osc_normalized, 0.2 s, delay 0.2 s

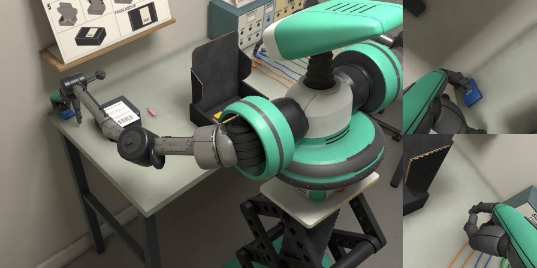R 460 -263 982, 0 -1 -100, 91 42 -1, 0, tips 33 78 94, 29 109 121, 5 40 64, -10 37 59, -22 37 54. L 709 418 884, 2 1 -100, -100 -8 -2, 72, tips 15 -3 125, 24 -91 126, 6 -90 125, -10 -40 66, -21 -39 60. Base. Camera -478 745 1862, 59 -43 -68, -59 -80 0

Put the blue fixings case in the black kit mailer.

[0.000, 0.000, 0.000, 0.000, 0.000, 0.000, 1.00, 0.000, 0.000, 0.000, 0.000, 0.000, 0.000, 0.000, 0.000, 0.000, 0.000, 0.000, 0.000, 0.000, 0.000, 0.000, -0.004, 0.017, -0.056, 0.000, 0.000, 0.000, -0.50, 0.000, 0.000, 0.000, 0.000, 0.000, 0.000, 0.000, 0.000, 0.000, 0.000, 0.000, 0.000, 0.000, 0.000, 0.000, 0.000, 0.000, 0.000]
